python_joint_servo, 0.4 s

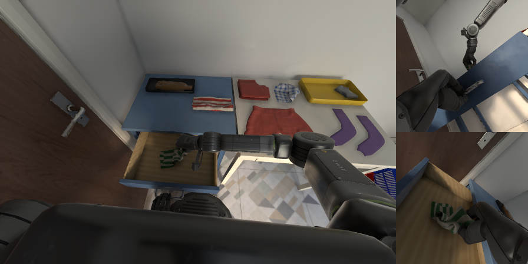R joints 59 20 -96 102 34 -38 25, 358 105 766, 12 12 -99, 30 94 15, 0, tips 15 43 122, 18 58 125, 4 58 125, -13 53 122, -28 55 109. L joints -32 25 -50 82 -132 -82 139, 151 152 690, 89 1 -45, -45 2 -89, 0, tips 15 -41 124, 17 -51 125, 4 -50 124, -12 -50 122, -28 -53 108. Torso joints 297. Base. Head 5 55. Camera 79 7 1375, 54 5 -84, 9 -100 0
right.servo_j([1.034, 0.353, -1.678, 1.780, 0.585, -0.666, 0.443])
right.gripper.move(0.000)
right.move_thumb(0.015, 0.043, 0.122)
right.move_index(0.018, 0.058, 0.125)
right.move_middle(0.004, 0.058, 0.125)
right.move_ring(-0.013, 0.053, 0.122)
right.move_little(-0.028, 0.055, 0.109)
left.servo_j([-0.565, 0.431, -0.873, 1.429, -2.306, -1.429, 2.428])
left.gripper.move(0.000)
left.move_thumb(0.015, -0.041, 0.124)
left.move_index(0.017, -0.051, 0.125)
left.move_middle(0.004, -0.050, 0.124)
left.move_ring(-0.012, -0.050, 0.122)
left.move_little(-0.028, -0.053, 0.108)
torso.move(0.297)
base.move(0.000, 0.000, 0.000)
head.move(0.087, 0.958)

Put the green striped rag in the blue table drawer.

right.servo_j([1.113, 0.387, -1.770, 1.742, 0.738, -0.590, 0.302])
right.move_thumb(0.019, 0.070, 0.107)
right.move_index(0.020, 0.039, 0.117)
right.move_middle(0.005, 0.049, 0.121)
left.servo_j([-0.566, 0.428, -0.875, 1.427, -2.305, -1.437, 2.438])
left.move_thumb(0.018, -0.069, 0.111)
left.move_index(0.020, -0.036, 0.118)
left.move_middle(0.004, -0.048, 0.124)
left.move_ring(-0.010, -0.041, 0.117)
left.move_little(-0.026, -0.050, 0.107)
